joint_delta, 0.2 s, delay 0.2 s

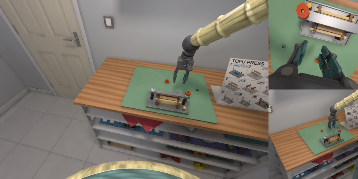R joints 140 22 16 103 -38 -47 40, 750 -258 146, 0 0 -100, 23 97 0, 45. Torso joints 649. Base. Camera 132 3 641, 71 3 -70, 5 -100 0

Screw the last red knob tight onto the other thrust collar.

R448548578465410451209500 B500500500
